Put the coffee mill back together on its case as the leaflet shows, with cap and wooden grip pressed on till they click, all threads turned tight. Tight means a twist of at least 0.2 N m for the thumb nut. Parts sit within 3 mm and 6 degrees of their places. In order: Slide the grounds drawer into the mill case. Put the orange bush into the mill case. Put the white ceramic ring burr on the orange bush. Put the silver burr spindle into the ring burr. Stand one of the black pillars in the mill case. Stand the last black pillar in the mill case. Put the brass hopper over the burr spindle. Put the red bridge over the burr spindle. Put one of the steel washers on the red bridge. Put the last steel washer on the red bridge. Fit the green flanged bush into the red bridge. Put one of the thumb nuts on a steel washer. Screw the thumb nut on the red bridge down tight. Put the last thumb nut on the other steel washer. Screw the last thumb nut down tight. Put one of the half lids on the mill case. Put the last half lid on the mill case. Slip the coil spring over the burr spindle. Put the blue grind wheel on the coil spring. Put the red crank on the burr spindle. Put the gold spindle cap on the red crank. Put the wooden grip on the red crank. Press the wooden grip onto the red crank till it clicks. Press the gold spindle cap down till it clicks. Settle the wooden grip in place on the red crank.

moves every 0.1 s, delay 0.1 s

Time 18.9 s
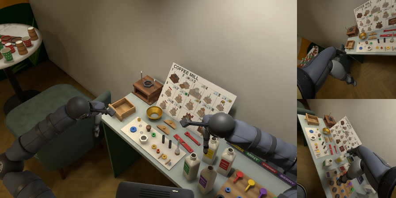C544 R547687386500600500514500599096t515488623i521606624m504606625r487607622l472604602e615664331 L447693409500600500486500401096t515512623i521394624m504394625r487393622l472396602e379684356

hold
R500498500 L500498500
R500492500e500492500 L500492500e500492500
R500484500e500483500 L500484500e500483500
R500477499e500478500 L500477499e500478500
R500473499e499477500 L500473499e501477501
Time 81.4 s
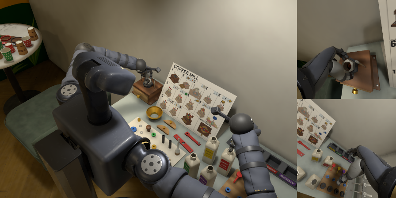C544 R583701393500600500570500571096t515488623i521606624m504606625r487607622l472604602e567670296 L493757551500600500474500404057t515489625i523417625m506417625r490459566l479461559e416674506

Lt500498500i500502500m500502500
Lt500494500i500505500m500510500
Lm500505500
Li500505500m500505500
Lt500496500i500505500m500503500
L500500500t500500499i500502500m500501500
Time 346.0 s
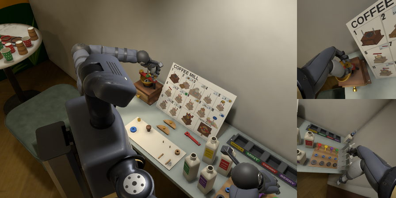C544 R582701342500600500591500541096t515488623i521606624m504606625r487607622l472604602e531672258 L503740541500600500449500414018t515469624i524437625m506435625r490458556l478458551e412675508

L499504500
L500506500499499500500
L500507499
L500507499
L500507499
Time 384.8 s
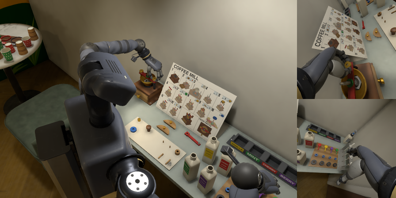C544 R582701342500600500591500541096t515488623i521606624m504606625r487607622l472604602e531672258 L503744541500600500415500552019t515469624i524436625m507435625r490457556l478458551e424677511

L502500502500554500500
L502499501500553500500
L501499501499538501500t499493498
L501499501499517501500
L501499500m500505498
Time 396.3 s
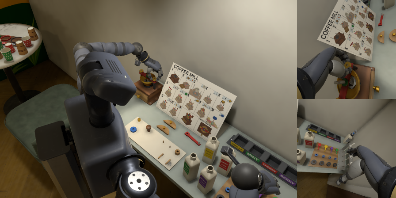C544 R582701341500600500591500541096t515488623i521606624m504606625r487607622l472604602e531672258 L503744541499600500401499517018t517470624i524437625m506436625r490458556l478458551e415674509

L502499504500552500500t495493498m500505498r500499500
L502500503499553500500t496492498i499504499m500506498e558508506
L502500502499554500500i499505499
L502499502500554501500t499491498i499506499m500506498
L501499501500542501500
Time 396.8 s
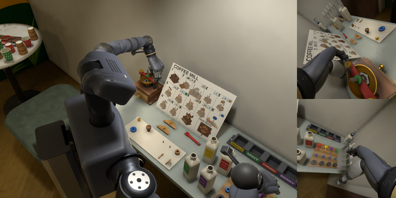C544 R582701342500600500591500541096t515488623i521606624m504606625r487607622l472604602e531672258 L503744542501600500455500589019t514469624i524435625m506436625r490457556l478458551e441678513

L501499500499521501500t499493498
Lt499495498i499505498m500505498
Lt499496499i499504499m500504499
L500499501500500500500t500497499m500503499
Lt500495499i499506499m500505498
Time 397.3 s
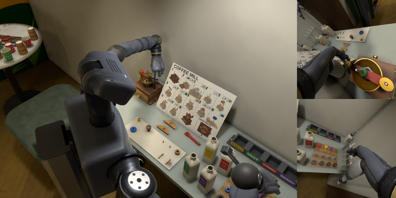C544 R582701342500600500591500541096t515488623i521606624m504606625r487607622l472604602e531672258 L504744542500600500492500600019t514469624i524435625m506435625r490457556l478458551e454680512

hold
L500500500500495500500t500497499i499503499m500503499
L500500501500488500500t499500500i500499500m500500501
L500500501500475500500t500502500i500498500m500498500
L500500500500459500500t500503500i500497500m500497500e454492504
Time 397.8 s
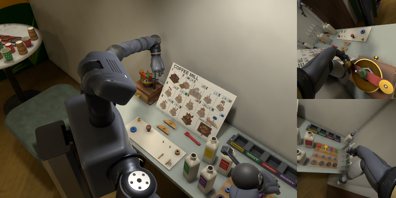C544 R582701342500600500591500541096t515488623i521606624m504606625r487607622l472604602e531672258 L504744542500600500484500599020t514470624i524434626m507435626r490457556l478458551e452680512

L500500500500448500500i500498500
L499499499499444499500
L499499498499446499500
L500498498500449499500t500501500m500499500r500502502l500501502
L501499499500452499500t501501501i499500500r500502504l500501503
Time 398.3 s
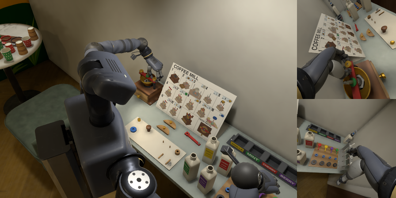C544 R582701342500600500591500541096t515488623i521606624m504606625r487607622l472604602e531672258 L503744542499600500414499551026t514473624i525431626m507432626r490457556l478458551e424676511

L501499499500459499500t501502501r500502507l501502506
L501499499500465499500m500500499l500500504
L500500499499467499500r500500502l500500502
L500500499499468500500r500500502l500500502
L501500499500469500500r500500502
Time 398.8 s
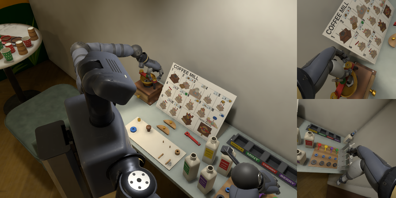C544 R582701342500600500591500541096t515488623i521606624m504606625r487607622l472604602e531672258 L503744542500600500402500480028t515474625i524431626m507431625r490459563l478460556e410673507

L501499500500469500500r500501503
L500500500500467500500r500500502l501500501
L501500500500463500500r500500501l501500501
L501500501500460500500
L501499501500455500500l500501501
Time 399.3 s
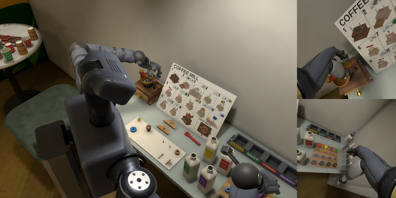C544 R582701342500600500591500541096t515488623i521606624m504606625r487607622l472604602e531672258 L503744541500600499431499428028t515475625i524431626m507431625r490460566l479460558e411673507

L501500500500450500500
L501500501501446500500e542507511
L500501501500445501500
L501499501500445501500
L500501500499445501500
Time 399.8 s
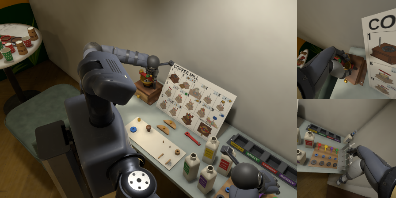C544 R582701342500600500591500541096t515488623i521606624m504606625r487607622l472604602e531672258 L504744542501600500515500401028t515475625i524431626m507431625r490460566l478461559e428676512

L500500500500458501500e539503501
L500500499500480501500
hold
hold
Lt500498500i500502500
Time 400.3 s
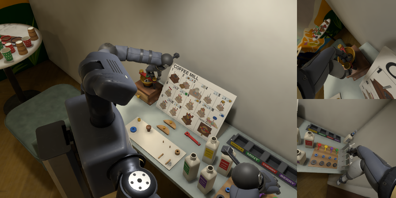C544 R582701342500600500591500541096t515488623i521606624m504606625r487607622l472604602e531672258 L504744541500600501567500426028t515475625i524431626m507431625r490460566l478461559e443678513

L499501500499502501500t500496500i500505500m500504501
L498501500499506501500
L498500500499515500500t500499500i500501500m500502500
L498500500499525500500t500495498i500502499m499500499
L498500500500537499500t500497500i500501500m500502500
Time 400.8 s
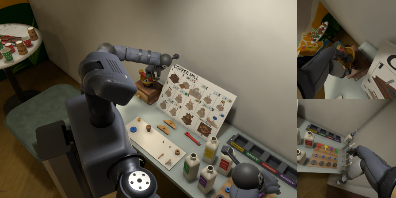C544 R582701342500600500591500541096t515488623i521606624m504606625r487607622l472604602e531672258 L504744541500600499558500419022t515472625i524436626m507435626r490460566l478461559e440678513

L499500500500547499500t500497499m500502500
L498500499500552499500t499495499i500502500
L498500499500554499500t499490497i499504498m500503498r500500498l501499498
L499499500500553499500i499505498r500500497
L499499500500551499500t499494499i499504499m500501499l501499497
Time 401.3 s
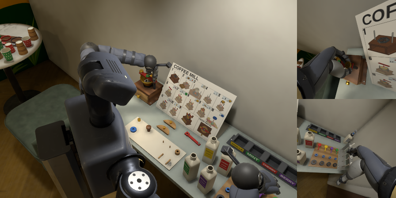C544 R582701342500600500591500541096t515488623i521606624m504606625r487607622l472604602e531672258 L503744541499600499479499402020t516470624i524436626m506436625r490460565l479461559e419675510

L499499500500545499500t499494499i499505499m500502500r500500497
L500499500500538499500t499492498i499507498m500503499r500500497l500500498
L500499500500534499500t499494498i499506498l500500498
L499499501500533499500t500496499i500504499m500502499r500500497l500500498
L499499501499532499500l500499498
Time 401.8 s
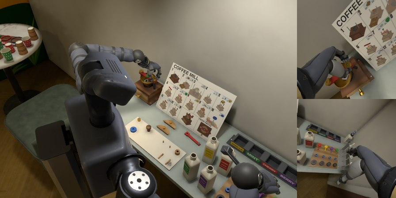C544 R582701342500600500591500541096t515488623i521606624m504606625r487607622l472604602e531672258 L503744541499600499416499446019t516469624i524435625m507435625r490460561l479460555e409673507

L500499501499532499500t500495499i499506499m500503499r500499498l500499498
L500500501500534500500r500499498l500499498
L500499501500536500500
L500499500500538499500t499496499i499505499m500502499r500499499
L500500500499542499500t499497499i500504499e530504510
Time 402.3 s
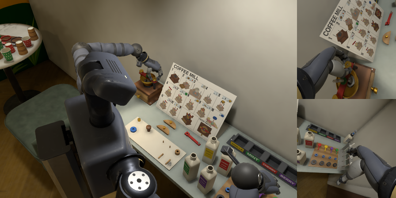C544 R582701342500600500591500541096t515488623i521606624m504606625r487607622l472604602e531672258 L503744542499600500400499505019t516470624i524435626m507435625r490459558l478459552e413674508

L499500501500548500500t499498499m500501500r499499501l500500501
L500499501500552500500i500503499m500501500l500501502
L500500500500554500500i499504499r500500502
L500500500500554500500i499505498m500502499
L499499501500553500500t500495499i499506498m500503499e561505497
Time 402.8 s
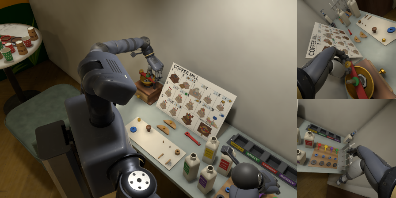C544 R582701342500600500591500541096t515488623i521606624m504606625r487607622l472604602e531672258 L503744542500600500440500580020t516470624i524435626m507435625r490458559l478460554e436678513

L499499501500540500500t500493498i499507498m500504498r500500498l501499499
L499498501500519501500t501491498i499508498m500505498l501499498
Lt500490498r500499497
L498499500t500493498i499507498m500504499l500499498
Lt500492498
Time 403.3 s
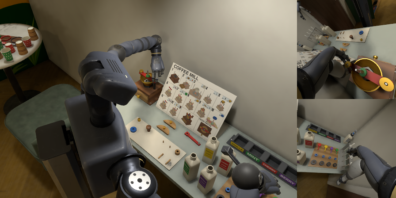C544 R582701342500600500591500541096t515488623i521606624m504606625r487607622l472604602e531672258 L503744542500600499492501600019t516469624i524436625m507435625r490458557l479459552e454680512

Lt501493498i499505498m500503499
L499499501500495500500t501497499i499503499m500502499
L499500501500487500500t501500500i500499500m500500499l500501501
L499500500501473500500t500502500i500499500m500499500
L498500500501458500500t500503500i500497500m500497500
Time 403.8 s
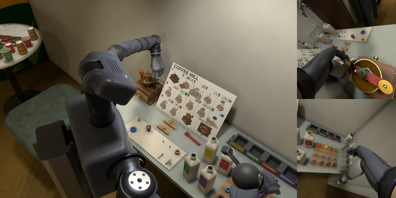C544 R582701342500600500591500541096t515488623i521606624m504606625r487607622l472604602e531672258 L503744542500600499484501599020t515470624i524435625m507434625r490457556l478458551e452680512

L498499500500448500500t500503500
L499499500500444500500
L500499499500446499500
L500500498500449499500
L500500499500453500500
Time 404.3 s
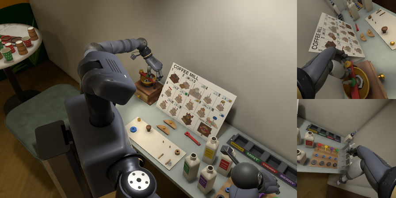C544 R582701342500600500591500541096t515488623i521606624m504606625r487607622l472604602e531672258 L503744542499600499413499549027t515473624i524432625m507431625r490457556l478459552e424676511

L500500499500460500500t500501500m500501500r500501502l501500501
L501499499501465499500
L501499499501467499500r500501502l500500502
L501499499500467500500r500502503l500501504
L500500499499467500500r500503504
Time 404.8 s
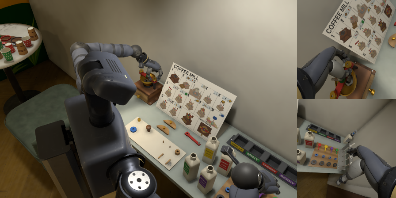C544 R582701342500600500591500541096t515488623i521606624m504606625r487607622l472604602e531672258 L503744542499600500402499479027t515474624i524432625m507432625r490458558l479459553e410673507

L500500500500467500500t500501500l500500503
L501500500500466500500r500500502l500500502
L501500500500462500500r500500502
L501500501501459500500l500500501
L501500501501454501500r500500502l500500501
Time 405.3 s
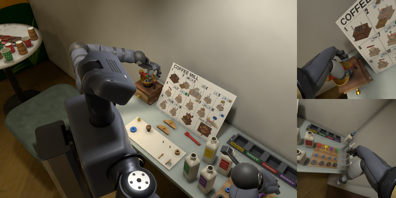C544 R582701342500600500591500541096t515488623i521606624m504606625r487607622l472604602e531672258 L503744541499600498434499425028t515475624i524432625m507432625r490461563l478460557e411673507

Re500501500 L501500501500448501500r500499503l501501502e537506511
L501500501500445500500
L501498502501444501500
L500501500500445502500e551506506
Re501500500 L500500500500447501500
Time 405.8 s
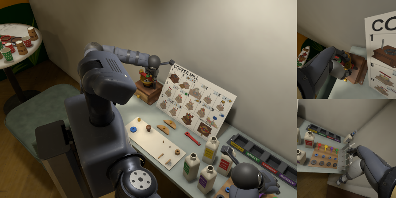C544 R582701342500600500591500541096t515488623i521606624m504606625r487607622l472604602e531672258 L503744542501600499521499402028t515475624i524432625m507432625r491460566l479461560e429677512

L500499500500465501500e530506500
L499501499499486501500m499499500
hold
Lm500499500
hold
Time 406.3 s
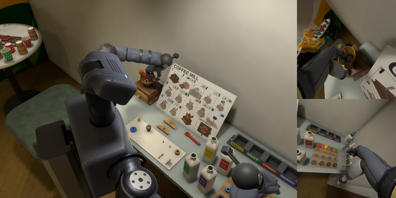C544 R582701342500600500591500541096t515488623i521606624m504606625r487607622l472604602e531672258 L503744541500600499566500425028t515475624i524432625m506432625r491460566l479461560e442679513

Lt500498500i500503500m500503500
L500500500500502500500t500496500i500505500m500505500
L500500500500504500500m500504500
L499499500500513500500t500499500i499501500m500501500
L499500500500524500500t501492498i499503499m500503499r499500498l500500499
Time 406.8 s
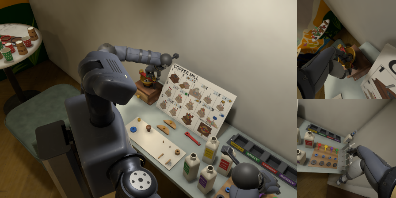C544 R582701342500600500591500541096t515488623i521606624m504606625r487607622l472604602e531672258 L503744541500600499564500423022t515473624i524436625m506436625r491460566l479461560e442679513

L499500500500537500500t501488497i499505499m500505498r500500497l500500497
L499500500500547500500t501487497
L499500500500552499500t500487496i499505498m500505497r500500497l501500497
L498500500499553499500t500487496i499505498r500500497l501499497
L498500500499552499500t499486496i499507498m500507498
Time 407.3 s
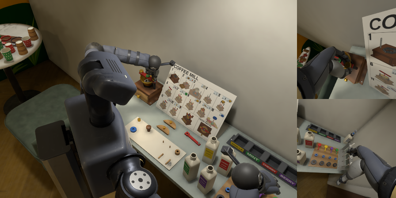C544 R582701342500600500591500541096t515488623i521606624m504606625r487607622l472604602e531672258 L503744541499600499500499400019t516471624i523437625m506436625r490460563l479461557e425676511

L499500500500551499500t499485496i499509498m500508498r500500497l500500498
L499499500500546499500r500500497l500500498
L499499500500539499500t499486496l500500498
L499500501500534499500t499490497i499507498m499506498r500499498l500499498
L499500501500533499500t499492498i499505498m499505498
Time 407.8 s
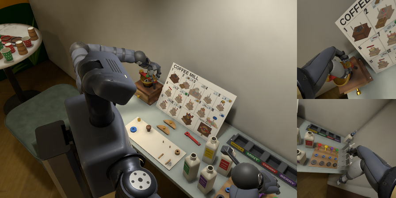C544 R582701342500600500591500541096t515488623i521606624m504606625r487607622l472604602e531672258 L503744541499600499424499435018t516470624i524437625m507436625r491460559l479460553e410673507

L499500501499532499500t499494499i499504499m500504499r499499499l500499499
L499500502499532499500t499496499m500503499r499499499
L499500502500533500500r499498500
L499500502500535500500t498496499i500503499l500500501
L499500501499537499500t498497499r500499501
